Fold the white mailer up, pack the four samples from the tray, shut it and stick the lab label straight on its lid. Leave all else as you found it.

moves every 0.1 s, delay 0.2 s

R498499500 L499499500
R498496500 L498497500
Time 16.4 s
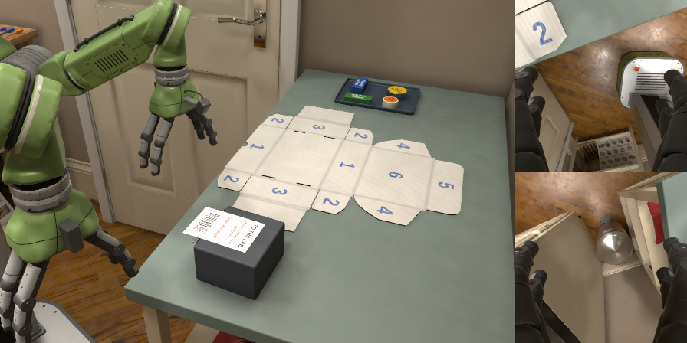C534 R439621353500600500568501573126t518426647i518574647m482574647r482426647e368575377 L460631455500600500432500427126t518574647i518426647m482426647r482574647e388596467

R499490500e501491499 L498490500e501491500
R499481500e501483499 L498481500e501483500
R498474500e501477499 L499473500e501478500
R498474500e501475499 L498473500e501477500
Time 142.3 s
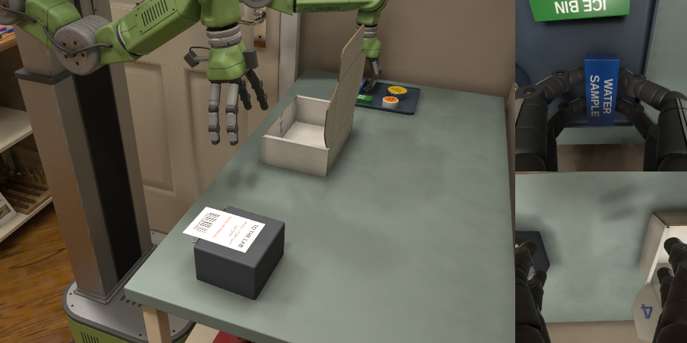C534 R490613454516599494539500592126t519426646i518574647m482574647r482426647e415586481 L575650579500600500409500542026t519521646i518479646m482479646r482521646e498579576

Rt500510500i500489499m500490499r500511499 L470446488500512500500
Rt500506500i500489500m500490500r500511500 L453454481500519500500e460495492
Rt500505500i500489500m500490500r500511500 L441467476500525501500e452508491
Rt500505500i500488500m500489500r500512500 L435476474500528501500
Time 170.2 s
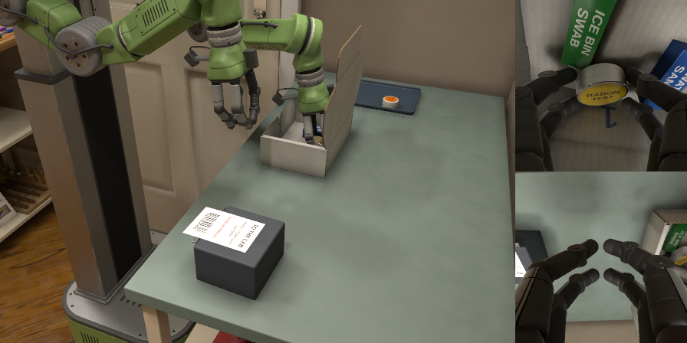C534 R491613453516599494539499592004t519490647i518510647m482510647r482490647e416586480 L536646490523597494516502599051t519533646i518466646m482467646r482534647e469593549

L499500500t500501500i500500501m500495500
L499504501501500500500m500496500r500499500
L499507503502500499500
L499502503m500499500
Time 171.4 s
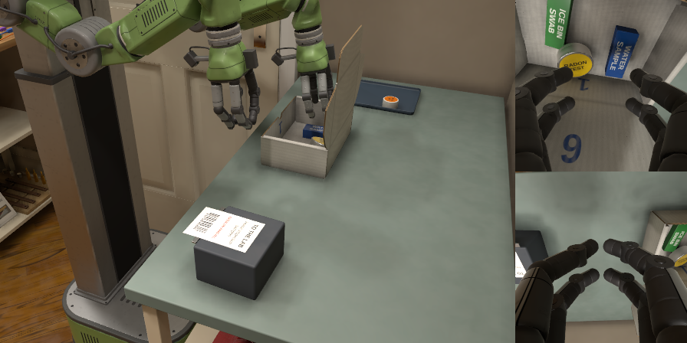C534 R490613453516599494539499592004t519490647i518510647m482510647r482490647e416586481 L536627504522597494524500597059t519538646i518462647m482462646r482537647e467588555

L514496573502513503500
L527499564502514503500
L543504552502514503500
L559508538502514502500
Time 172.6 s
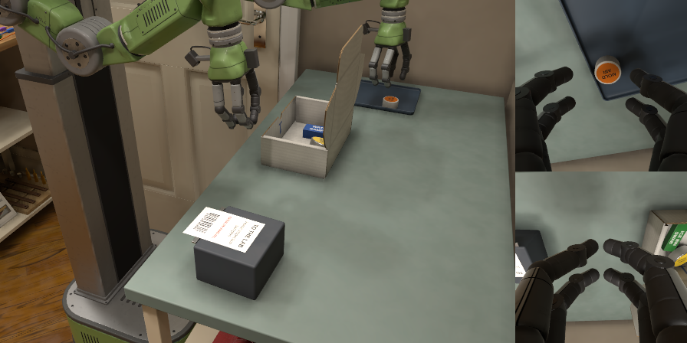C534 R491613454516599494539500592004t519490647i518510647m482510647r482490647e415586481 L590633552506599491570502571059t519538646i518462647m482462646r482537647e507577567

hold
L499500500t500499500i500502500m500501500r500498500e500495500
L499504500t500495500i500505500m500505500r500495500e499497500
Re501499500 L499509500i500505500e500502500
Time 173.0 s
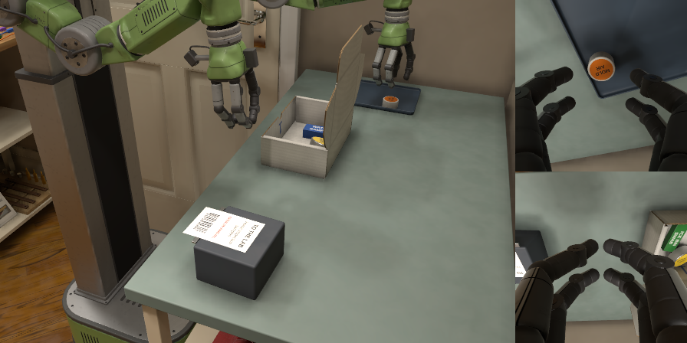C534 R490613454516599494539499592004t519490647i518510647m482510647r482490647e415586481 L591633552508599492570500571059t519538646i518462647m482462646r482537647e509577567

L499517499t500495500i500505500m500505500r500495500
L500519499500499500500t500496500i500505500m500505500r500495500
L500522499t500496499i500507499m500506499r500493499
L500522499t500499500i500501500m500501500r500499500
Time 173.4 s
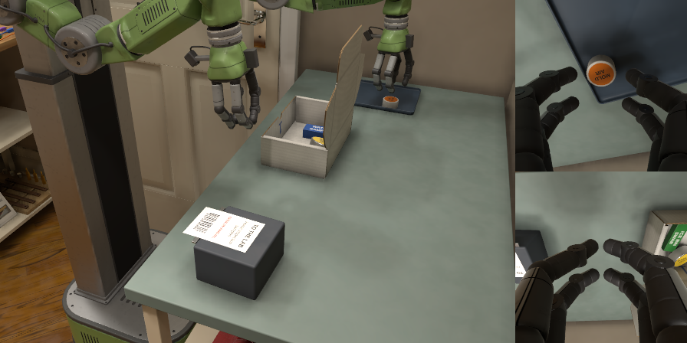C534 R491613453516599494539500592004t519490647i518510647m482510647r482490647e415585481 L591638552508599492570500571049t519532646i518468647m482467646r482532647e509577567

L500519499t500497499i500505499m500504499r500496499
L499515499t500500501i500499501m500500501r500501501
L499509500i500499500
hold
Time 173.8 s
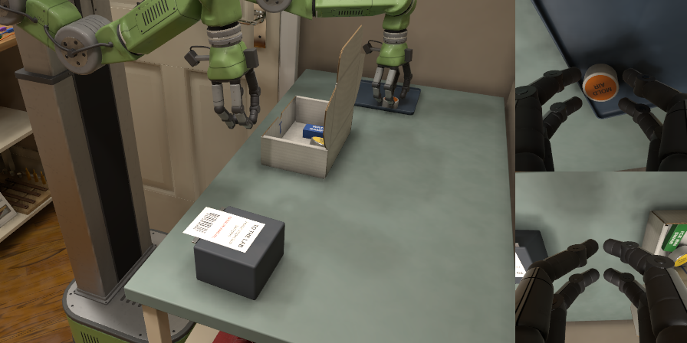C534 R491613454516599494539499592004t519490647i518510647m482510647r482490647e415585481 L592647552508599492570501572041t519529646i518472646m482471646r482528646e510579566

Lr500501500
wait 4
L498499499
hold
hold
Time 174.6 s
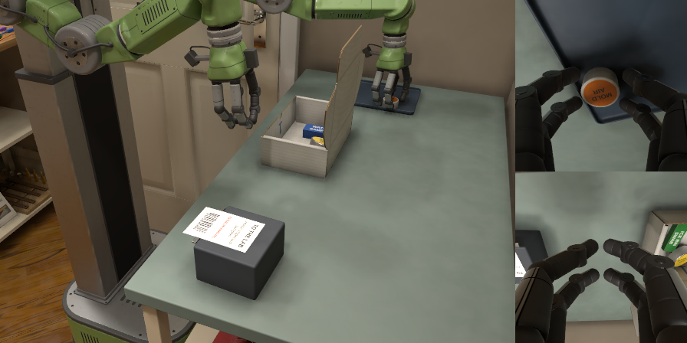C534 R491613454516599494539499592004t519490647i518510647m482510647r482490647e415585481 L592649552508599492570501572043t519530647i518471646m482471647r482530647e510580566

hold
Lt500495500i500504500m500505500r500495500
Lt500494500
Lt500494500i500505500m500506500r500495500
Lt500494500i500504500m500506500r500495500
Lt500494500i500504500m500500499r500495500
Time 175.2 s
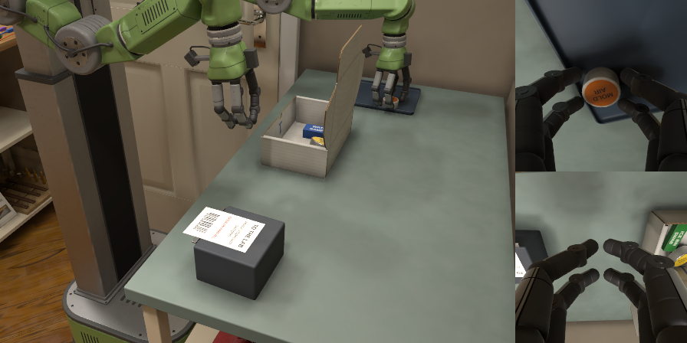C534 R491613454516599494539499592004t519490647i518510647m482510647r482490647e415585481 L592649551508599492570501572037t519526647i518473646m482474647r482527647e510580566

Lt500494500i500504501m500499500r500495500
Lt500494500i500504500r500495500
Lt500494500i500505500m500499500r500495500
Lt500499500i500501500r500498500
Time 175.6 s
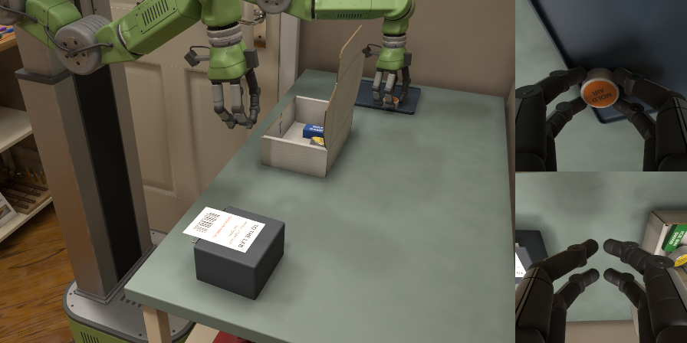C534 R491613454516599494539499592004t519490647i518510647m482510647r482490647e415585481 L592649551508599492570501572025t519519647i518478647m482476647r482521647e510580566

Lt500496498i500507498m500507498r500494498
Lt500493496i500513495m500514496r500489495
Lt500491496i500515495m500515496r500487495
Lt500494497i500511496m500511497r500490496
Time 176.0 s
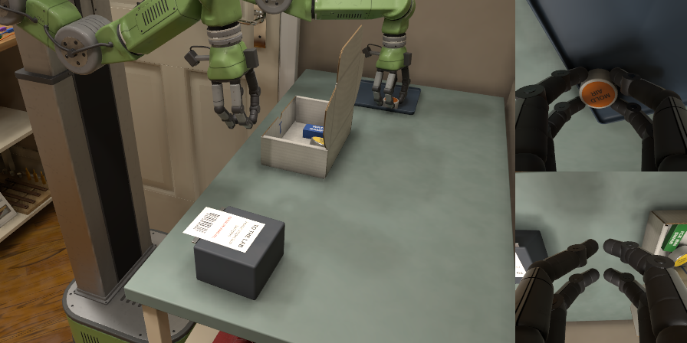C534 R491613454516599494539499592004t519490647i518510647m482510647r482490647e415585481 L592649551508599492570501572021t519516647i518478647m482475647r482519647e510580566

L499498500t500495498i500510497
Li500509497r500489496
hold
hold
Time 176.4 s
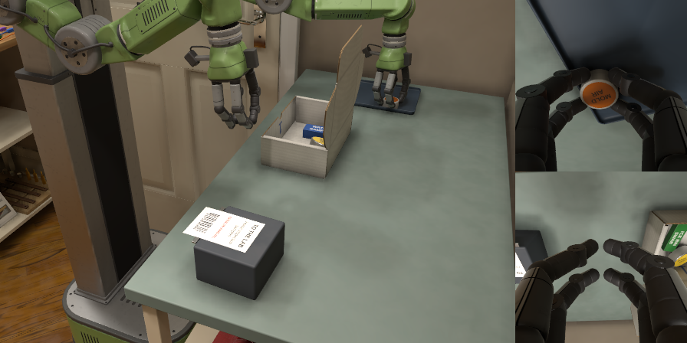C534 R491613454516599494539499592004t519490647i518510647m482510647r482490647e415585481 L592649551508599492570501572017t519514646i518481646m482477646r482518646e510580566

L498482501
L495464502
L483449500500499499500
L468445497500498500500t499494498i500512496m500512496r500487495
L453450495500498500500t499493498i500513496m500514496r500485495
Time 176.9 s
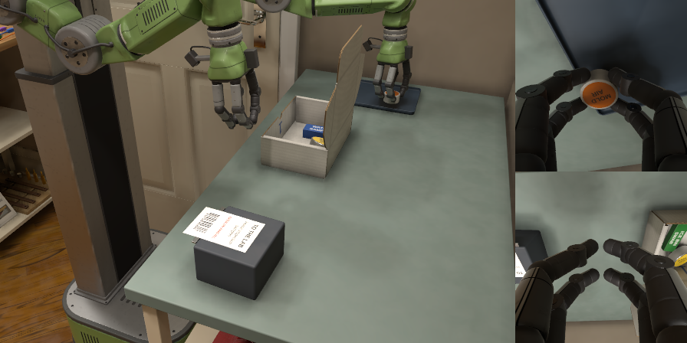C534 R491613454516599494539500592004t519490647i518510647m482510647r482490647e415585481 L591642552508599492570500572017t519514646i518481646m482477646r482518646e509579567

L442458492500497501500t499492497i500514495r500484494
L436468487500497501500
L436473481500497502500r500485495
L442487468500497502500
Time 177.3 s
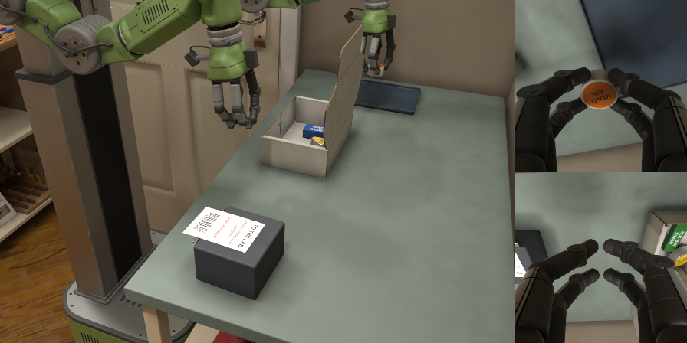C534 R491613454516599494539499592004t519490647i518510647m482510647r482490647e415585481 L574622551510599492567499574016t519514646i518482646m482478646r482518646e494580567

L449500454
L455510445500498502500
L458513442499498502500
L459515441499498501500
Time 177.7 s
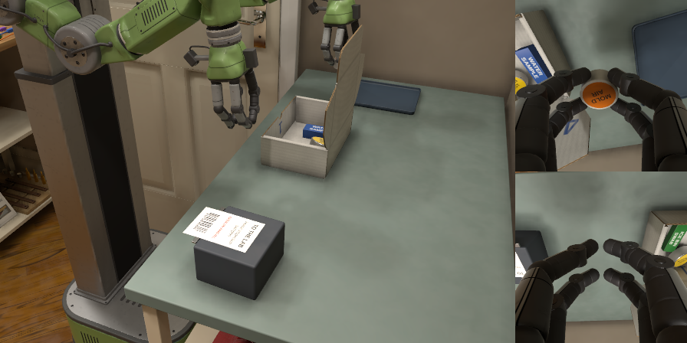C534 R490613454516599494539500592004t519490647i518510647m482510647r482490647e415585481 L551616539510599493564499577016t519514646i518482646m482478646r482518646e475580565

L459516441499498501500
L461523445499498501500
L466533451499498501500
L479549467
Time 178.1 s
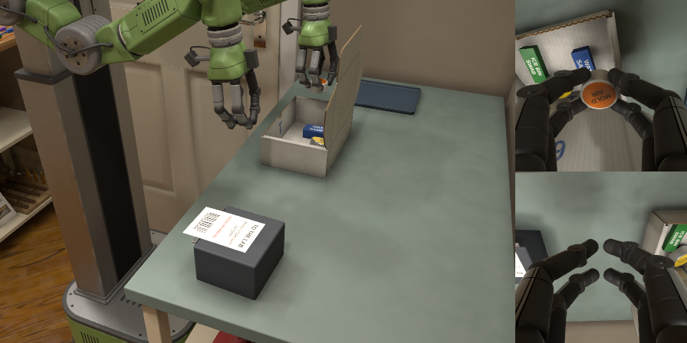C534 R491613453516599494539499592004t519490647i518510647m482510647r482490647e415585481 L534622516510599493562500579016t519514646i518482646m482478646r482518646e466582561

L491558484
L498548496
L500527500499500499500
L500513501
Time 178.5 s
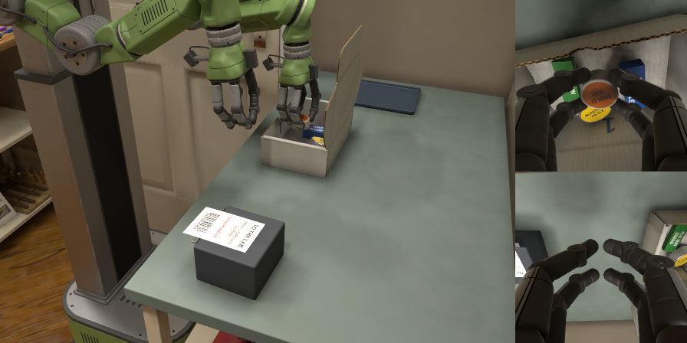C534 R490613453516599494539499592004t519490647i518510647m482510647r482490647e415585481 L524640502509599493560500580016t519514646i518482646m482478646r482518646e463589558

L499507500t499494498i501511496m501512496r501487495
L499503500t499496498i501508497m501510497r501489496
hold
hold
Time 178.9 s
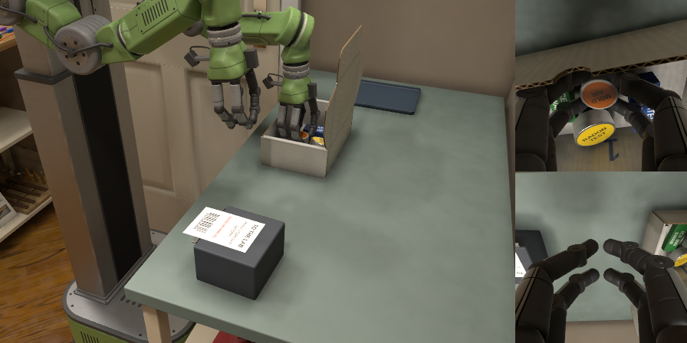C534 R491613453516599494539499592004t519490647i518510647m482510647r482490647e415585481 L524648502509599493560500580016t519514646i518482646m482478646r482518646e462592559

hold
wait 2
L500500501
hold
hold
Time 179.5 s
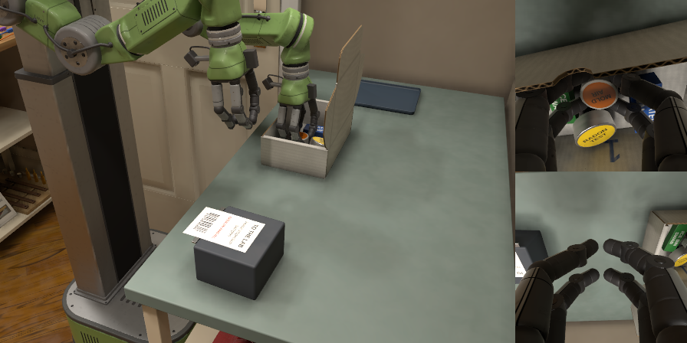C534 R490613453516599494539499592004t519490647i518510647m482510647r482490647e415585481 L524649501509599493560500580017t519515646i518481646m482478646r482518646e462593559

hold
Lt500498499i500504499m500505499r500494498
Lt500501500i500501500m500501500r500499500
Li500499500m500499500r500501500
L499500501t500502500i500499500m500499500r500502500
Lt500502500i500498500m500498500r500502500
Lt500503500i500497500m500497500r500503500
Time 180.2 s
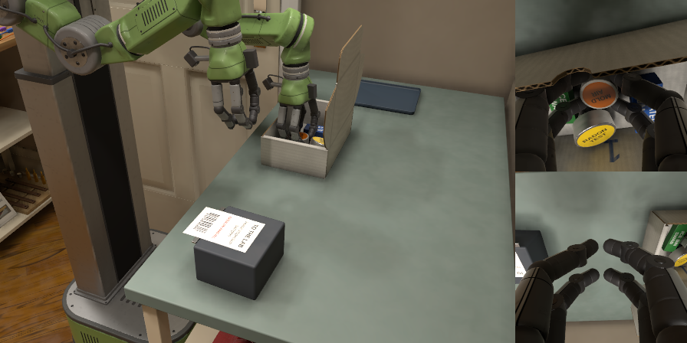C534 R491613453516599494539499592004t519490647i518510647m482510647r482490647e415585481 L524649501509599493560500580020t519516646i518480646m482476647r482519647e462593559

L500500501t500512500i500491500m500491500r500510500
Li500489500m500489500r500512500
Lt500509501i500493500m500491500r500512500
Li500498500m500495500
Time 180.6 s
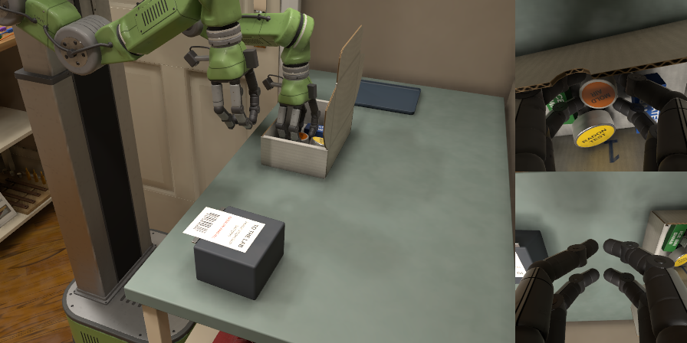C534 R491613453516599494539499592004t519490647i518510647m482510647r482490647e415585481 L524649502509599493560500580033t519523646i518474646m482471647r482524646e462593559

Lm500499500r500501500
L499497501m500501500r500498500
L499493501
L499489501m500502500r500498500
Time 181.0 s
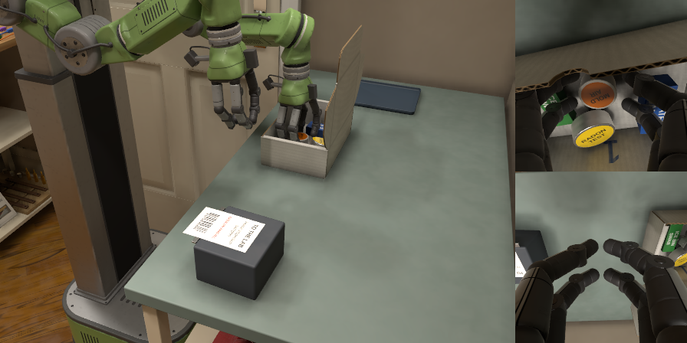C534 R491613453516599494539499592004t519490647i518510647m482510647r482490647e415585481 L525649502509599493560500580043t519529647i518470647m482465647r482532646e462593559

L500484498501498500500m500503500
L503479493504495499500m500504500
L506479487506492499500m500504500
L510485481508489498500
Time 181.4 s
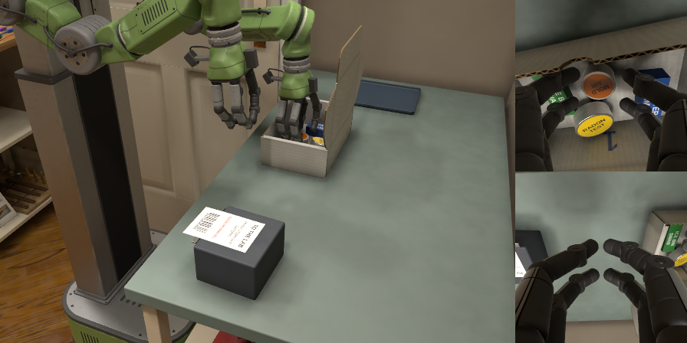C534 R491613453516599494539499592004t519490647i518510647m482510647r482490647e415585481 L525644501510599494559500581043t519529647i518470647m482467647r482530646e463591558

L512495477509487498500
L511503476508488498500
L508509480506492499500
L505513489
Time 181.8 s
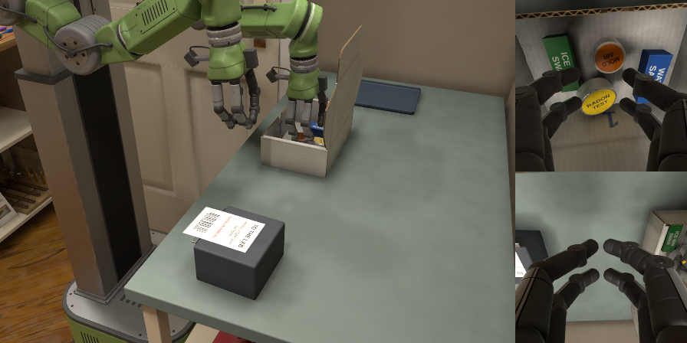C534 R491613453516599494539499592004t519490647i518510647m482510647r482490647e415585481 L529640493512599507545488589043t519529647i518470647m482470647r482530646e469585548

L502512498
L502507506499500499500
L502501509
L502500510
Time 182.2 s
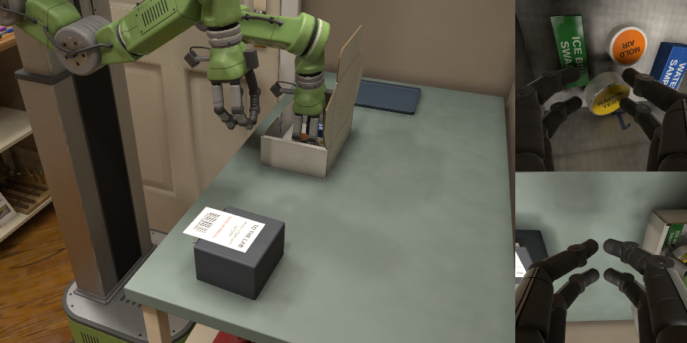C534 R491613453516599494539499592004t519490647i518510647m482510647r482490647e415585481 L531644489512599512540484590043t519529647i518470647m482470647r482530646e474584541

L502500508
L503500507
L502500505
hold
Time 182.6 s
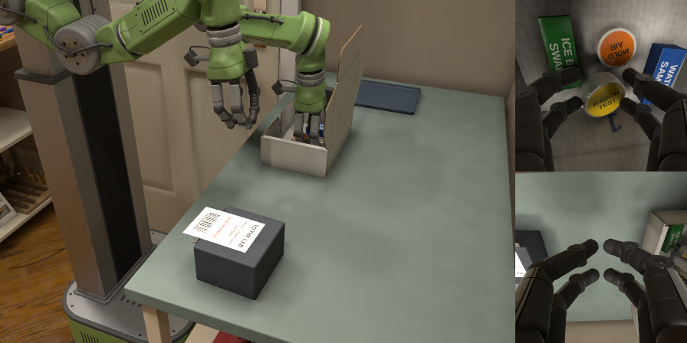C534 R490613453516599494539499592004t519490647i518510647m482510647r482490647e415585481 L532644492513599511540485590043t519529647i518470646m482470647r482530646e473585543

hold
L499499501
hold
L498490501
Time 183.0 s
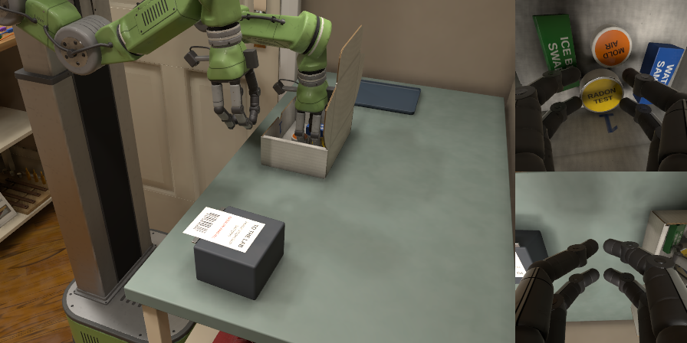C534 R491613453516599494539499592004t519490647i518510647m482510647r482490647e415585481 L533645493513599511540485590043t519529647i518471646m482470647r482530646e473585544

L496474500
L494458507495498499500
L493450521488494497500
L495455536480489496500
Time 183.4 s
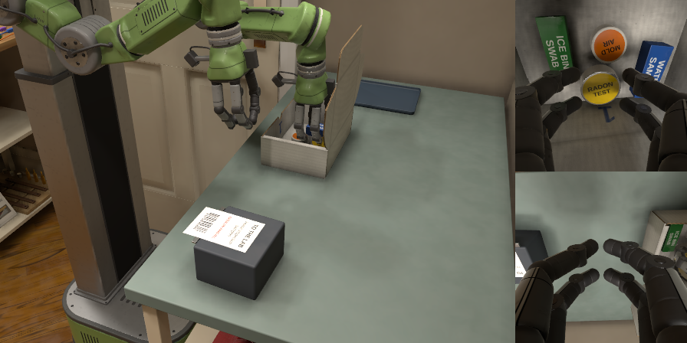C534 R491613453516599494539499592004t519490647i518510647m482510647r482490647e415585481 L532638493513599510540485590043t519529647i518470646m482470647r482530646e473583544

L499467548473486495500
L502480549473486494500
L503487542477487495500
L503492527484491496500
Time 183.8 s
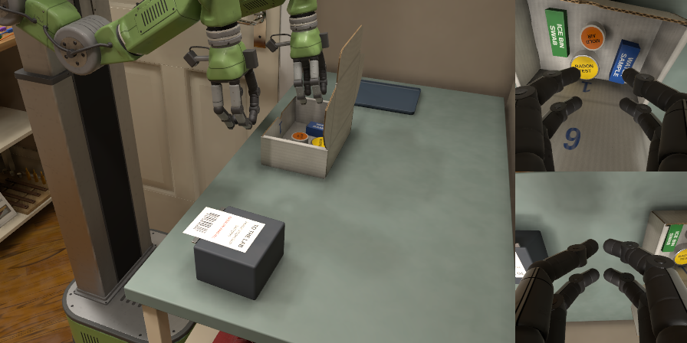C534 R490613453516599494539499592004t519490647i518510647m482510647r482490647e415585481 L532622507519597483526512596043t519529647i518470646m482470647r482530646e463583560

L501496512492495498500
hold
hold
hold
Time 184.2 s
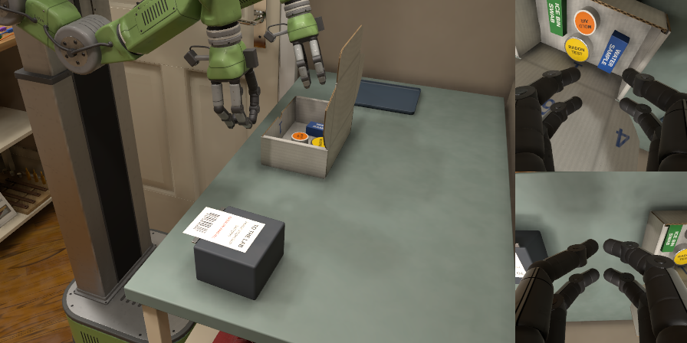C534 R491613454516599494539499592004t519490647i518510647m482510647r482490647e416585481 L533619516526591466516530594043t519529647i518470646m482470647r482530646e452586571

B498497503
B492488513
B483475528
L496498498 B475462542
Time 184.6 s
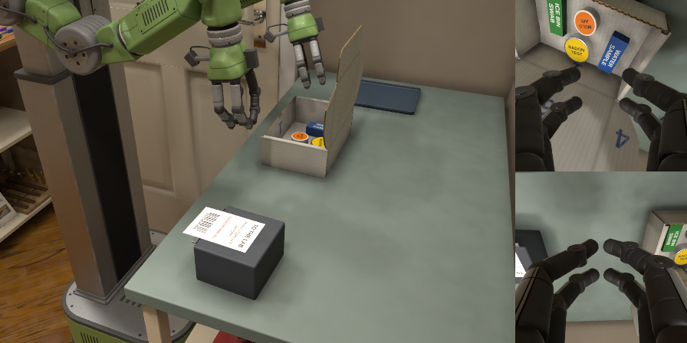C534 R491613454516599494539500592004t519490647i518510647m482510647r482490647e415585480 L533619517526591467515530594043t519529647i518470646m482470647r482530646e452586571

B470453550
B467449554
R498500498500500500500 B468450553
B472456548
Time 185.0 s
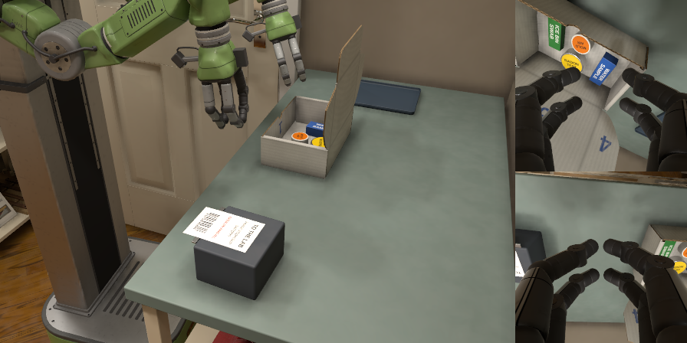C534 R484613453517599496527500596004t519490647i518510647m482510647r482490647e407585472 L518619521530591470504530595043t519529647i518470646m482470647r482530646e434586566

R504501502 B479466538
B486479524
hold
hold
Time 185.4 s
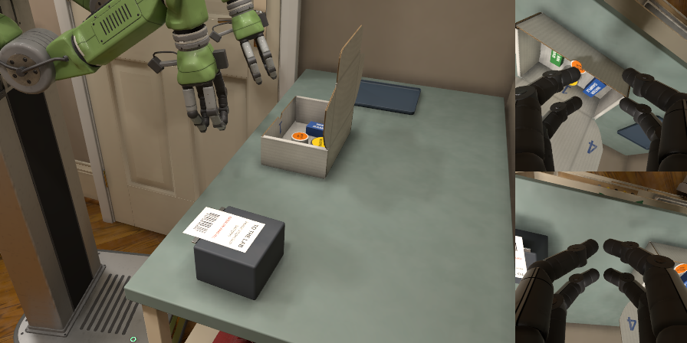C534 R477613451517598498515499599004t519490647i518510647m482510647r482490647e399585460 L502618522534591475492529595043t519529647i518470646m482470647r482530646e413586557

hold
hold
hold
hold
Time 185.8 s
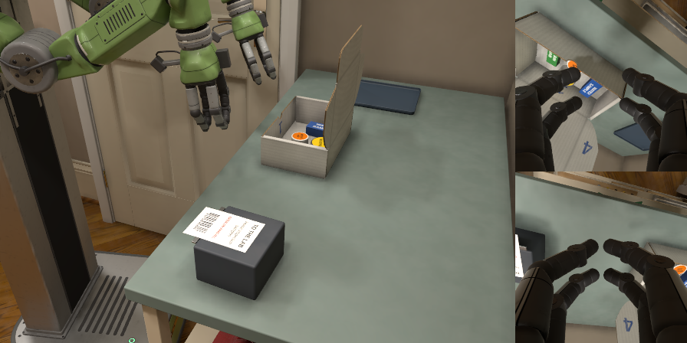C534 R478613452517599498514500599004t519490647i518510647m482510647r482490647e398585459 L503619524533591474491530595043t519529647i518470646m482470647r482530646e410586556

R497499498
hold
hold
hold
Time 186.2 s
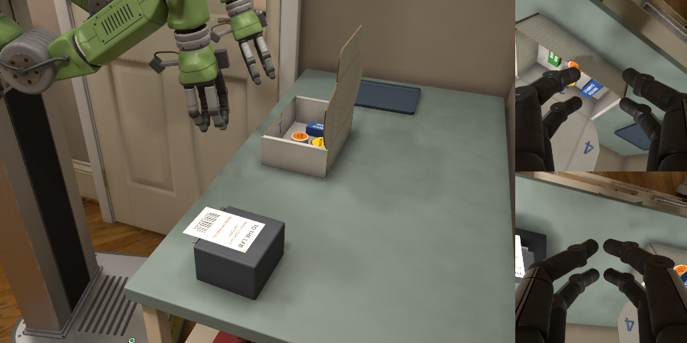C534 R477613451517599498514500599004t519490647i518510647m482510647r482490647e398585459 L502619523534591475491530595043t519529647i518470646m482470647r482530646e410586556

R506500500505506503500t500499500m500501500r500499500e513497498 Lt500498500i500501500m500501500
R513500497511513506500t500494500i500506500m500506500r500494500e524491495 Lt500494500i500505500m500505500r500495500e500500500
R520500494516520510500t500488500i500512500m500512500r500488500
R524500494520524512500t500484500i500516500m500516500r500484500e539484487 Lt500494500i500505500m500505500
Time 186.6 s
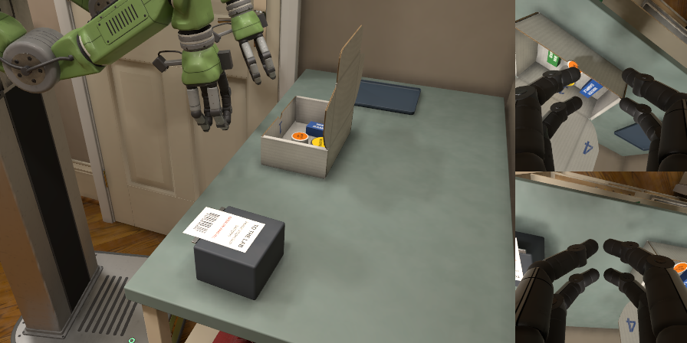C534 R479613452514599502520496598005t519490647i518510647m482511647r482490647e400585458 L503619524534591475491530595041t519528647i518471646m482471647r482530646e410586556

R526500494521526512500t500486500i500515500m500515500r500485500e539485484 Lt500494500i500505500m500505500r500496500e501503500
R526500494521526512500 Lt500494500i500505500m500505500r500496500
R525500495521526512500m500505500 Lt500494500i500505500m500505500r500496500
R524501495522526512500 L500500499500501500500t500494500i500505500m500505500r500496500
